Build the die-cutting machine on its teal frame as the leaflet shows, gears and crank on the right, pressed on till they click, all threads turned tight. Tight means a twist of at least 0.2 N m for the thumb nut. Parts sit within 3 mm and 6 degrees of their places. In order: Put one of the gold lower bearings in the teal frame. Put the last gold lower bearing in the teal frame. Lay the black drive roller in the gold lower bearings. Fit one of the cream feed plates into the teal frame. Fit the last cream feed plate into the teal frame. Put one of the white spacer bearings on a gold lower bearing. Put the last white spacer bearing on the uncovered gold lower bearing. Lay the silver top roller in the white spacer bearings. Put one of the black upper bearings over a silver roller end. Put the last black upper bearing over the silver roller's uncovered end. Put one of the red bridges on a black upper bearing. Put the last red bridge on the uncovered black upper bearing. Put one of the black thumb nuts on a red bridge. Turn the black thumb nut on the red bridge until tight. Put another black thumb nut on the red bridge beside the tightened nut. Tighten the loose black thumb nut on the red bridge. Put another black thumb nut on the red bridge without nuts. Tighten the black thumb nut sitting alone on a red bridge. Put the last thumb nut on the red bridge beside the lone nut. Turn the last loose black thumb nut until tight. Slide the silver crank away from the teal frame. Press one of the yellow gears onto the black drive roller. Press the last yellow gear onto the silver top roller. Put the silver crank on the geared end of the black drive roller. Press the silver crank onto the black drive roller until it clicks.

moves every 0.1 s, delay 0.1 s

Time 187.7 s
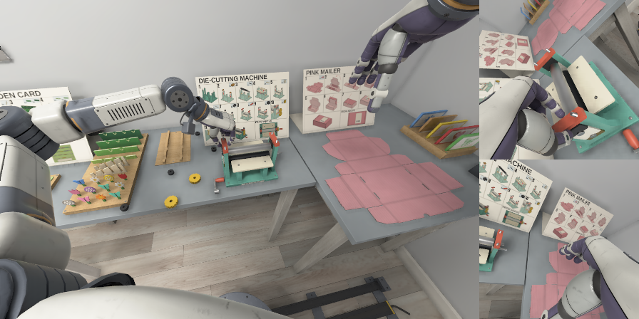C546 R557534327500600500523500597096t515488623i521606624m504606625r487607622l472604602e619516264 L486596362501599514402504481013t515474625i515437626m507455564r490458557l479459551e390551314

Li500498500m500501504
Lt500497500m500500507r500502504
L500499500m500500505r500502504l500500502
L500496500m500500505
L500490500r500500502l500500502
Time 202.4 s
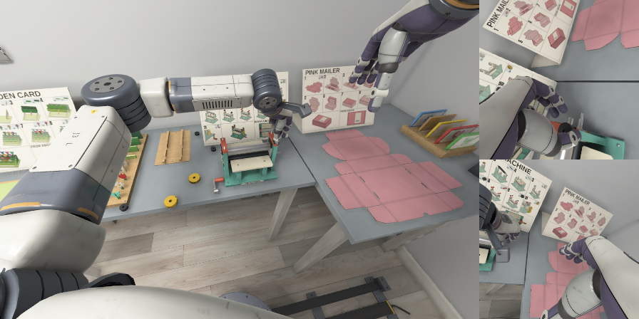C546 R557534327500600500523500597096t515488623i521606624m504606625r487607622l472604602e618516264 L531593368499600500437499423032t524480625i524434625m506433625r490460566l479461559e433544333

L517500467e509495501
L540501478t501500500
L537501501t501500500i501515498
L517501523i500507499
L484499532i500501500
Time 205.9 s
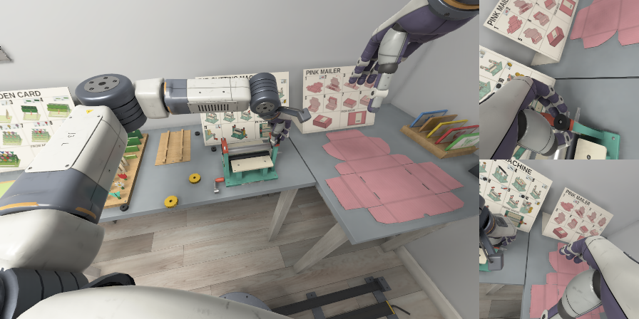C546 R557534327500600500523500597096t515488623i521606624m504606625r487607622l472604602e618516264 L532594364500600500437500423027t515474625i524432625m506432625r490460566l479461559e433544333

Lt500494500i500504500m500502500
Lt500501500i500504500m500500499
Lt500501500i500505500
Lt501495499i500501500m500503499
Lt502479494i498508497m499511497r500500498l500500498
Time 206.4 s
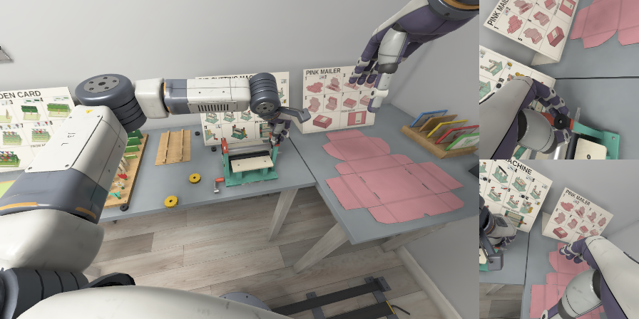C546 R557534327500600500523500597096t515488623i521606624m504606625r487607622l472604602e618516264 L532594364500600500437500423020t515470625i524438626m507434625r490460566l479461559e433544333

Lt504469487i498513494m499516494r500500497l501500497
L500500500500502500500i498514494r500500497
L500500501500509499500t503470487i498514495m499516493r500500497l501499497
L500499501500516499500t503470487m499517493r500500497
L500499500500520499500t503468486i497514495r500500497l500500498
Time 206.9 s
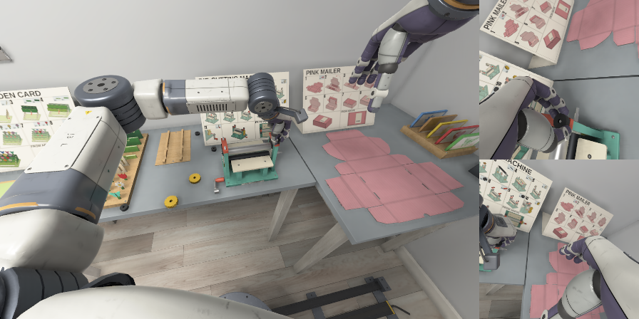C546 R557534327500600500523500597096t515488623i521606624m504606625r487607622l472604602e618516264 L532594364500600500431500428014t516467624i524439625m506436625r490460562l479460555e433544333

L501499500500520500500t503465482i497517493m500518491r500500497l500500498
L501499500500520500500t502462480i497518492m500519490l500500498
L501499500500520500500t501461480i497519492r500499497l500499498e498505500
L501499499500520499500t499462480m499518491
L501499498500520500500t497462480m499517492l500499499
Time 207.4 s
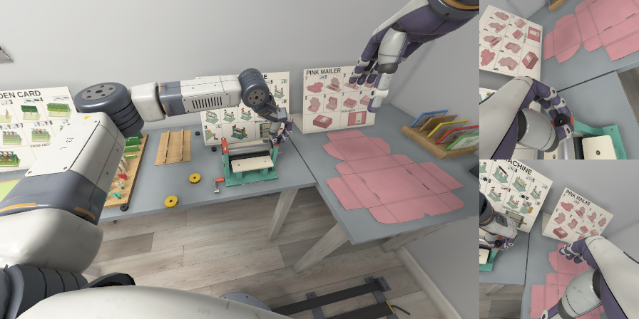C546 R557534327500600500523500597096t515488623i521606624m504606625r487607622l472604602e619516264 L532594363500600500410500456012t520466624i525440625m506438624r490459558l479460552e430548332

L501499499500520500500i495515494m500518492r499499499l500499499
L501499500500521500500m501519491
L501499500500521500500
L500499500500521500500t494464481i498516493r500498499
L500500500500520500500e510505502
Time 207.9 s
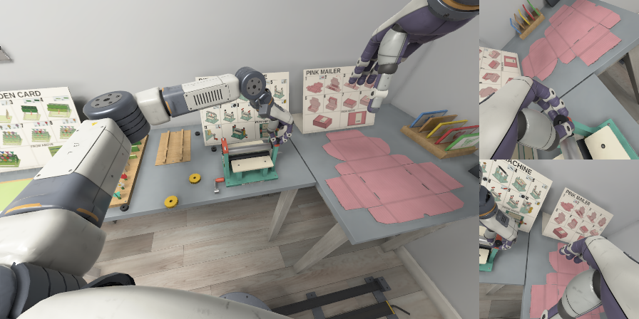C546 R557534327500600500523500597096t515488623i521606624m504606625r487607622l472604602e619516264 L532594363500600500401500489009t523464623i523441625m504438625r490458556l478459551e432552333

L500499500500519500500t491465481
L501499499500515500500
L501499499500510500500t489465480
L501499499500508500500
L501499499500507500500t488465480i496515494m501518490
